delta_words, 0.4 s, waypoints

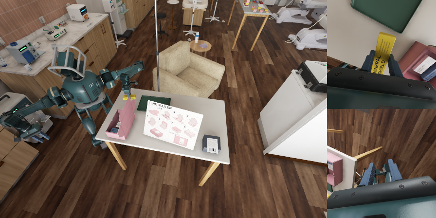R -809 894 490, 31 95 -5, -90 28 -34, 35. L -311 948 954, 2 100 -1, 7 -1 -100, 35. Base. Camera 1929, 0 76 64, 100 0 0

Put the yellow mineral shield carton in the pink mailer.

R right 0 L left 42 down 4 near 67 cw 16 close 5 B500500500
